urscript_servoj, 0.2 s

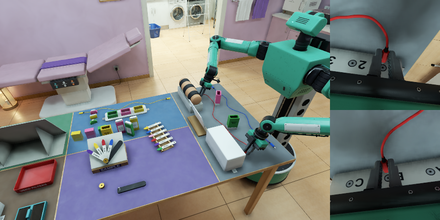R joints 92 56 -106 116 -115 68 -111, 577 -271 869, 34 -1 -94, 4 100 0, 13. L joints 104 62 -122 111 -107 57 -126, 594 345 871, 34 -2 -94, 3 100 -1, 13. Torso joints 596. Base. Camera 1194 844 1732, -20 -75 -63, -95 30 -5
servoj([1.5996, 0.9814, -1.8540, 2.0273, -2.0043, 1.1823, -1.9452]) # right
rq_move(226) # right
servoj([1.8204, 1.0755, -2.1220, 1.9435, -1.8742, 0.9868, -2.2033]) # left
rq_move(226) # left
set_torso([0.596])
set_base([0.000, 0.000, 0.0000])

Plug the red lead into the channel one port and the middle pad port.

servoj([1.5988, 0.9772, -1.8519, 2.0136, -2.0004, 1.1785, -1.9549]) # right
rq_move(255) # right
servoj([1.8160, 1.0681, -2.1183, 1.9243, -1.8659, 0.9818, -2.2160]) # left
rq_move(255) # left
set_base([0.000, 0.000, 0.0003])
